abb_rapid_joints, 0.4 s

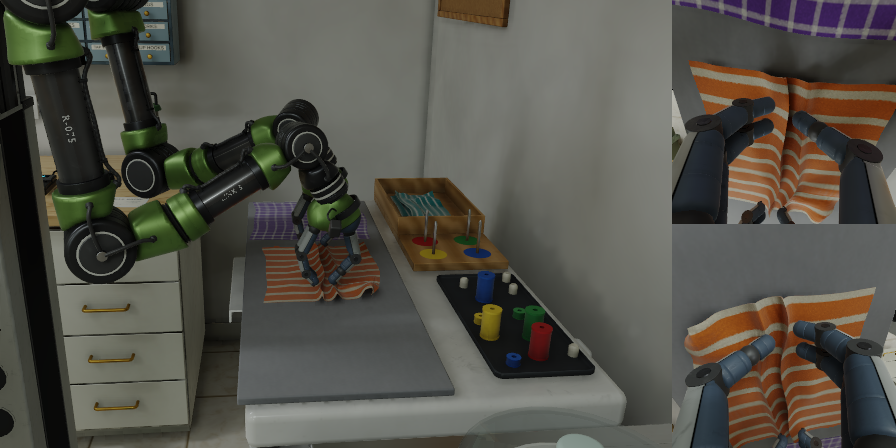R joints -15 0 119 -8 -87 -167, 464 -132 43, -13 -1 -99, -99 0 13, 18, tips 0 -17 144, 12 17 145, -12 18 145. L joints -27 4 114 -14 -88 -157, 468 47 44, -13 0 -99, 99 0 -13, 16, tips 0 17 143, 12 -17 145, -12 -17 145. Torso joints 629. Base. Camera 353 -1169 513, 12 93 -34, 99 -12 2
T_ROB_R: MoveAbsJ [-14.8,-0.4,118.8,-8.1,-87.0,-167.2], vmax, fine, tool0;
T_ROB_R: g_MoveTo 17.6;
T_ROB_R: Set_thumb [0.0,-17.1,143.6];
T_ROB_R: Set_index [11.5,17.0,145.3];
T_ROB_R: Set_middle [-11.5,18.3,145.2];
T_ROB_L: MoveAbsJ [-26.6,4.2,113.6,-13.8,-88.0,-156.6], vmax, fine, tool0;
T_ROB_L: g_MoveTo 16.3;
T_ROB_L: Set_thumb [0.0,16.7,143.1];
T_ROB_L: Set_index [11.5,-16.7,145.2];
T_ROB_L: Set_middle [-11.5,-16.7,145.2];
Set_torso [628.5];
Set_base [0.0,0.0,0.0];

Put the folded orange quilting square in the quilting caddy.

T_ROB_R: MoveAbsJ [-14.4,0.0,117.4,-7.2,-88.5,-167.3], vmax, fine, tool0;
T_ROB_R: g_MoveTo 18.6;
T_ROB_R: Set_thumb [0.0,-20.3,145.4];
T_ROB_R: Set_index [11.5,18.9,146.2];
T_ROB_R: Set_middle [-11.5,19.1,146.3];
T_ROB_L: MoveAbsJ [-26.3,4.7,112.0,-12.8,-89.3,-156.7], vmax, fine, tool0;
T_ROB_L: g_MoveTo 21.6;
T_ROB_L: Set_thumb [0.0,20.0,145.3];
T_ROB_L: Set_index [11.5,-18.8,146.4];
T_ROB_L: Set_middle [-11.5,-18.8,146.4];
Set_base [0.0,0.1,0.0];
